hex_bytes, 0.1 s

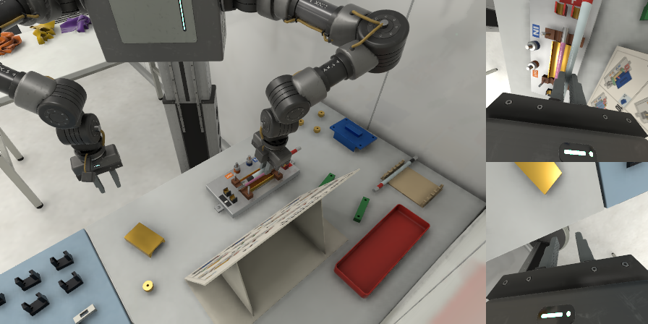R -390 674 546, 0 100 0, -89 0 -45, 32. L 51 687 614, -12 98 15, 60 19 -78, 11. Base. Camera 797, -2 73 68, 100 2 0

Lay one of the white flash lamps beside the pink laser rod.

800800800800800800B457A47DE86E8117FE7FAEE8800800800
